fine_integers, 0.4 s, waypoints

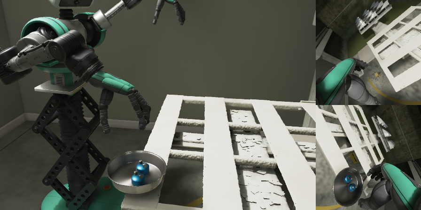R 481 -669 149, 15 -29 -94, 94 34 5, 66, tips 15 6 125, 21 88 126, 4 88 125, -12 88 121, -28 90 109. L 496 -28 335, 0 0 -100, -100 0 0, 96, tips 15 12 123, 21 -106 124, 4 -106 125, -13 -107 122, -28 -104 102. Camera 655 -1212 431, -16 91 -38, 99 17 0
48067,-66866,14919,16296,23162,-2218,6636,1468,639,12458,2112,8783,12590,371,8768,12515,-1245,8819,12118,-2783,8964,10910,49626,-2819,33520,-22201,22219,8,9600,1501,1195,12310,2112,-10564,12424,399,-10617,12530,-1257,-10691,12154,-2816,-10435,10223

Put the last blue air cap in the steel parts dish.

done
